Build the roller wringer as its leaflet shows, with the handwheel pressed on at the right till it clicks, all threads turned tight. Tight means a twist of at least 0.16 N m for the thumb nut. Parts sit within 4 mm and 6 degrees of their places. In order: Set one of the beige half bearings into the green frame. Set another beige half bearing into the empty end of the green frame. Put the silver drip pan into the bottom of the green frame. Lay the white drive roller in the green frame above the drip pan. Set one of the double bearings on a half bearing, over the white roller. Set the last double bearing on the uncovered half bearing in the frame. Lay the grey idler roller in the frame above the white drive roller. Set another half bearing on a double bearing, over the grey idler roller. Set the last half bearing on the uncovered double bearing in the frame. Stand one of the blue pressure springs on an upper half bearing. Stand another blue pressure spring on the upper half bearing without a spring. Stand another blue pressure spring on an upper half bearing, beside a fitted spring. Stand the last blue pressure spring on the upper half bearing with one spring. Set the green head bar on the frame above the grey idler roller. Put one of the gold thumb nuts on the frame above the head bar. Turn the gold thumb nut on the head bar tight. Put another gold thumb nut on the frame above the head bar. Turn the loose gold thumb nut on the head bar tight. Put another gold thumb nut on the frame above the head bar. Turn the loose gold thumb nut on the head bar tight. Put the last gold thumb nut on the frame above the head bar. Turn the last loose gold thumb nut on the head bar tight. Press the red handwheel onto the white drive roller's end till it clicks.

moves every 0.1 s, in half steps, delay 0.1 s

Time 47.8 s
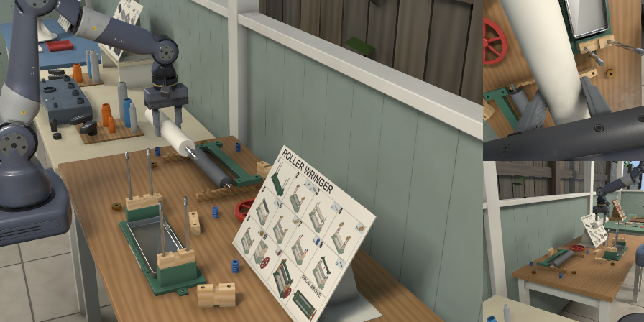C525 R449666643500600501408500460047e377568623

R490484380
R490492380
R490496381
R493504389
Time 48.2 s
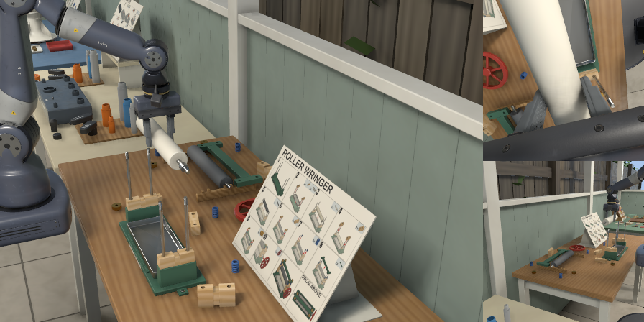C525 R446665618500600501408500460047e372567617

R493520400
R494546429
R498574467
R499588492
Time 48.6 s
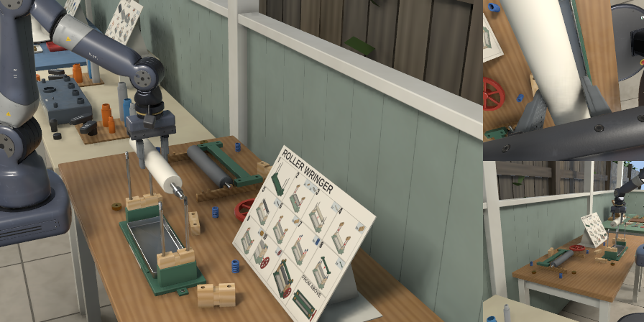C525 R445675602500600501408500460047e378568613

R500592500
R501588502
R498586501
R498568501
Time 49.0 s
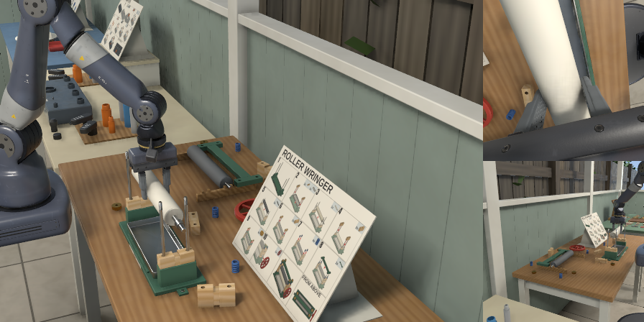C525 R445696602500600500408500460047e392573611

R498546501
R500524500
R498508501
hold
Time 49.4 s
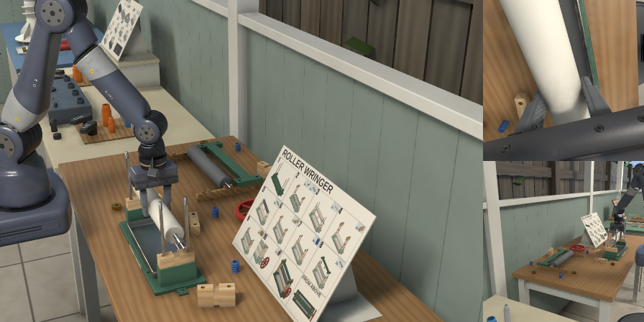C525 R445704603500600500408500460047e398576610

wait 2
R499494498
R499496498
R498506501498502501500
R496516501497504499500
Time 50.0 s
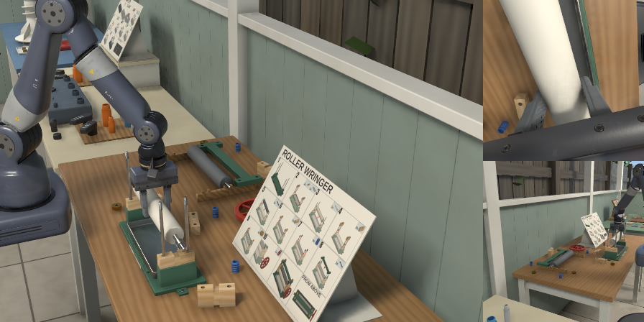C525 R445705603500600500408500461047e399576610

R496522501
R496524500
R498520501
R498514501
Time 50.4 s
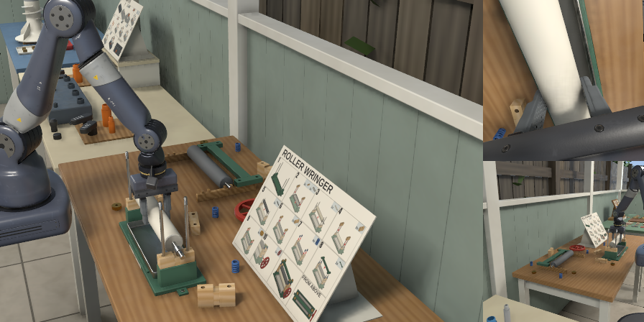C525 R445711603500600499408500462047e404579609

R500510500
R497508499
R499502498
hold
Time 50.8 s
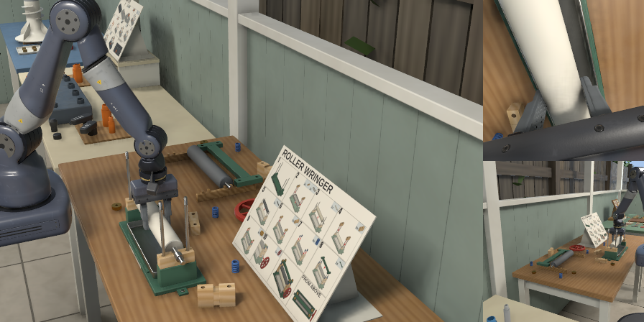C525 R445713603500600499408500462047e406581609

hold
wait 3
R499496503
hold
hold
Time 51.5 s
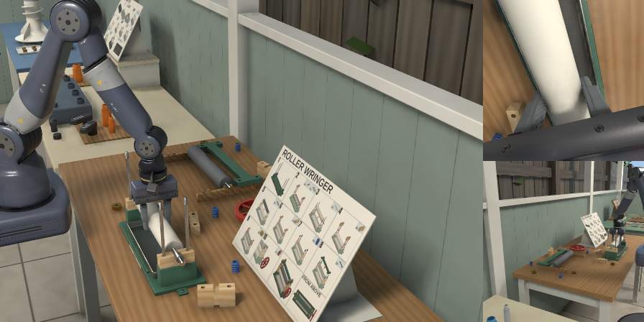C525 R445714603500600500408500462047e406581609

hold
R497500499500500500515
hold
hold
hold
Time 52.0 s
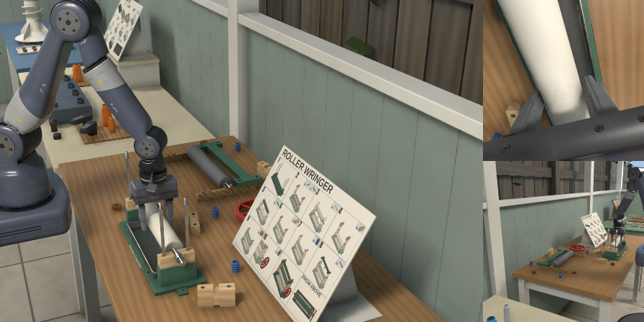C525 R445714603500600500408500462062e406581609

hold
hold
R500498500
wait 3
R498482501500500500540
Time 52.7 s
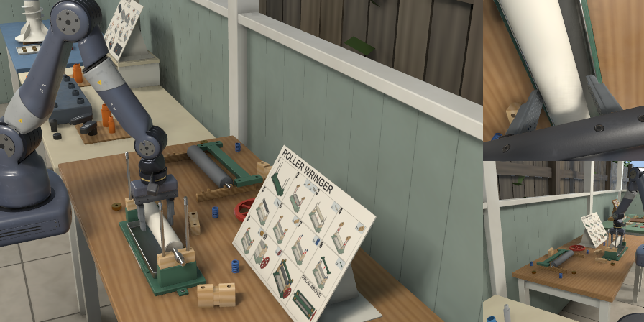C525 R445714603500600500408500462062e406581609

R499462498500502500540
R506438489502502499539
R515420477505502502500
R527414459508506503500
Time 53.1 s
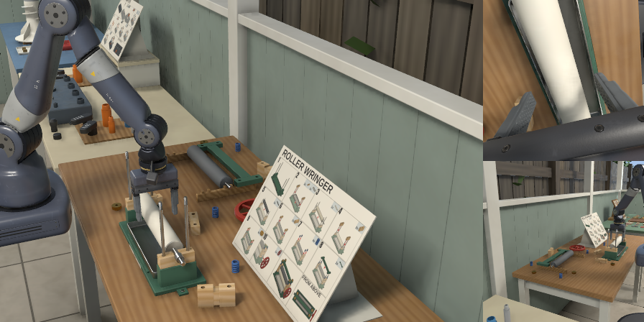C525 R446701601500600501407500463092e397575609

R540416442510510505500
R543416434513510506500
R544416431515508505500
R547418428515510505500
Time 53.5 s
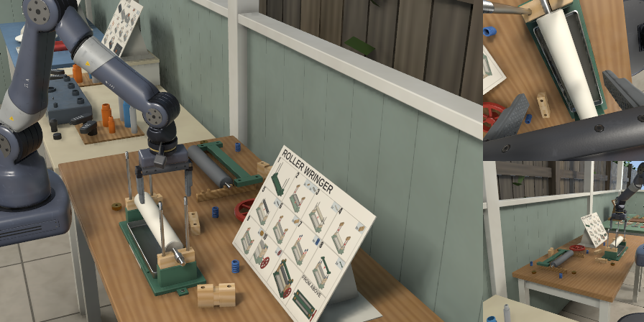C525 R455682587497599511405501469104e393574603

R549424427513510506500
R554430423513510506500
R555448421514510503500
R553498421516512502500
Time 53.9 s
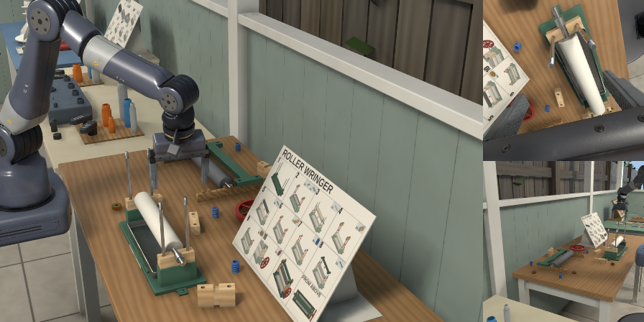C525 R467666571495597522403500477104e400580594

R549546423517512504500
R545582433514510503500
R538598444513510501500
R533602453513510501500
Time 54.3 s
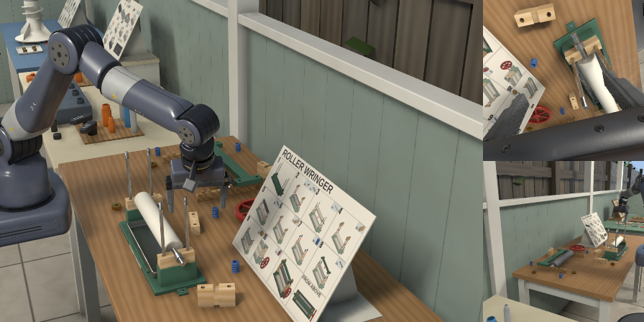C525 R477681555495594534401500485104e414597579

R530604456513510501500
R526598462513510501500
R523584470511508500500
R517562476506506500500
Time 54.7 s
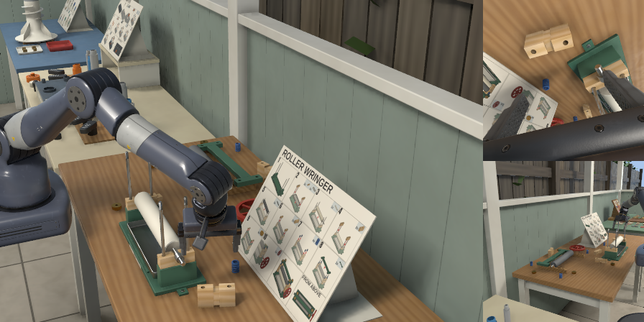C525 R483701547496590543400499491104e423618568

R509538486504504499500
R504518494
hold
hold
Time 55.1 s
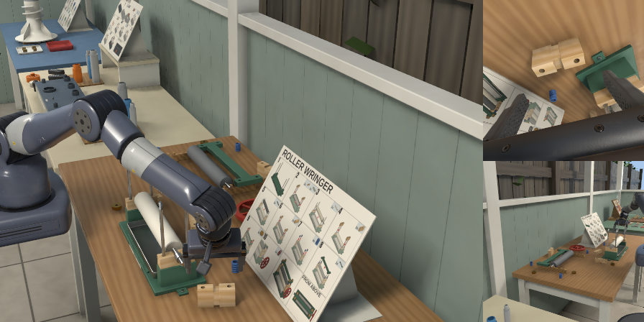C525 R485707545497589545400500493104e424624565

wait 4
R499498503
hold
hold
hold
R497510503
R498524505500502500500
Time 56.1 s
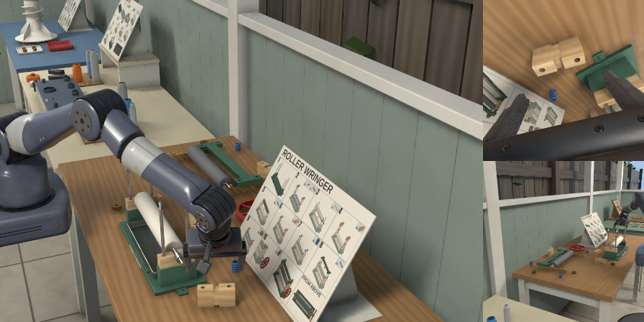C525 R485707545497589545400500493104e424624565

R499542509
R500554511
R499558509
R498550507
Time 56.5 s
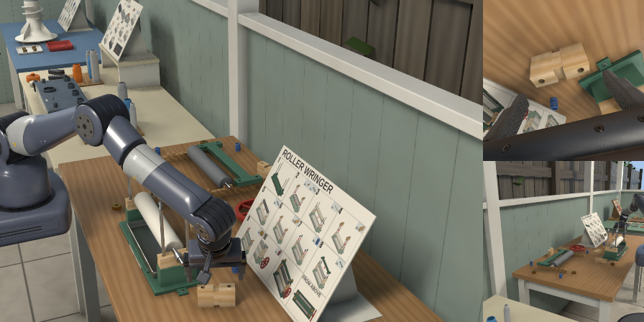C525 R485717546497589545400500494104e426629565

R498538507
R498526507
R497512503
hold
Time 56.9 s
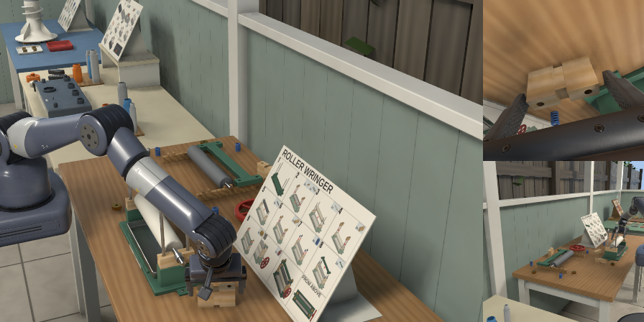C525 R485725548497589545400500494104e427633565

hold
hold
R498498501500500500460
R499498503500500500460
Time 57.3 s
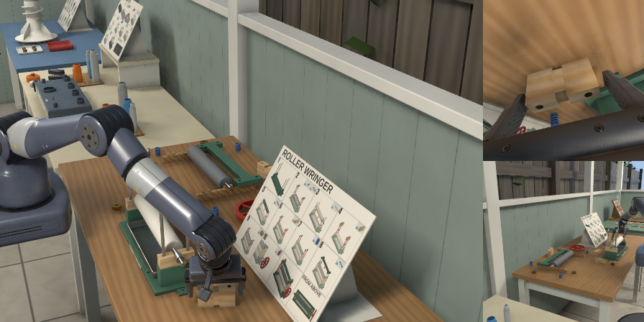C525 R485725547497589545400500494098e427632565

R501498502500500500460
R500498500500500500460
R498500501500500500490
R496500501500500500490
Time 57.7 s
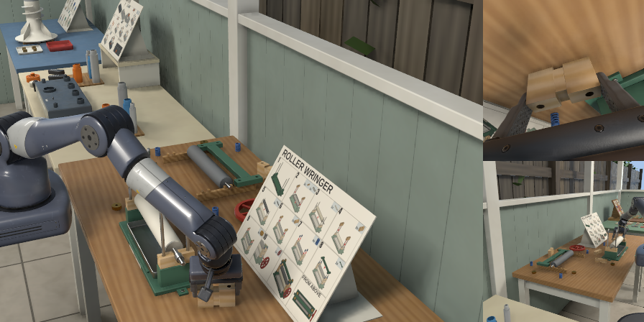C525 R485725547497589545400500494086e427633565

R496496501500500500490
R498484501
R499466503
R495440504500498500500
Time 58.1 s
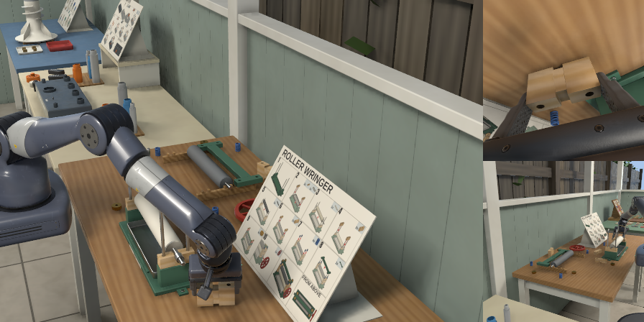C525 R485722547497589545400500494086e426630565

R492420507500496500500
R484402513500490500500
R478394519500486500500
R475392523500486500500
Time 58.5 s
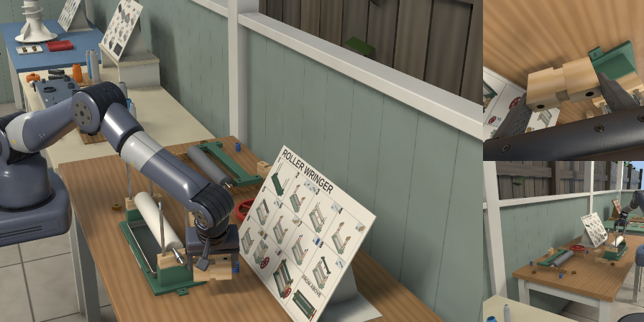C525 R482702550495589545401500487086e422616569

R472390522501484502500
R468392523501484502500
R464392529500482500500
R456400536502482499500
